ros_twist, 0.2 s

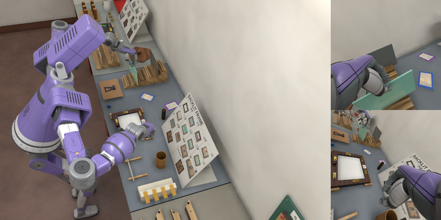R 402 -251 183, 6 6 -100, 70 71 9, 16, tips 15 32 125, 21 62 126, 4 62 125, -13 63 121. L 495 364 156, 11 -26 -96, -99 0 -11, 0, tips 16 -39 124, 22 -53 125, 5 -52 125, -12 -51 122. Base. Camera 150 -1142 1388, 25 63 -73, 95 -32 4

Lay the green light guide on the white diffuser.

right_twist: {linear: {x: 0.000, y: 0.000, z: 0.000}, angular: {x: 0.00, y: 0.00, z: 0.00}}
right_gripper: {position: 0.016}
right_thumb: {thumb_x: 0.000, thumb_y: 0.000, thumb_z: 0.000}
right_index: {index_x: 0.000, index_y: 0.000, index_z: 0.000}
right_middle: {middle_x: 0.000, middle_y: 0.000, middle_z: 0.000}
right_ring: {ring_x: 0.000, ring_y: 0.000, ring_z: 0.000}
left_twist: {linear: {x: -0.004, y: -0.088, z: 0.117}, angular: {x: 0.13, y: -0.31, z: -0.05}}
left_gripper: {position: 0.000}
left_thumb: {thumb_x: 0.000, thumb_y: 0.000, thumb_z: 0.000}
left_index: {index_x: 0.000, index_y: 0.000, index_z: 0.000}
left_middle: {middle_x: 0.000, middle_y: 0.000, middle_z: 0.000}
left_ring: {ring_x: 0.000, ring_y: 0.000, ring_z: 0.000}
cmd_vel: {linear: {x: 0.000, y: 0.000}, angular: {z: 0.00}}
